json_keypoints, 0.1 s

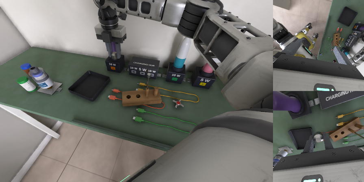R 552 -184 179, 0 0 -100, -75 -66 0, 30. L 260 70 528, 0 0 -100, 68 -73 0, 110. Base. Head -30 50. Camera 106 -39 467, 55 -32 -77, -51 -86 0
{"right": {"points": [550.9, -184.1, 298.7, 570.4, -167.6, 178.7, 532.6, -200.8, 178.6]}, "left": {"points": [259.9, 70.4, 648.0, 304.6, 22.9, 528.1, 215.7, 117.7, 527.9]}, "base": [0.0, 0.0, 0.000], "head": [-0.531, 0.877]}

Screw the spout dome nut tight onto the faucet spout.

{"right": {"points": [538.6, -180.1, 342.7, 546.3, -173.6, 222.7, 531.3, -186.8, 222.7]}, "left": {"points": [259.8, 70.4, 648.0, 304.6, 23.0, 528.1, 215.7, 117.8, 527.9]}}
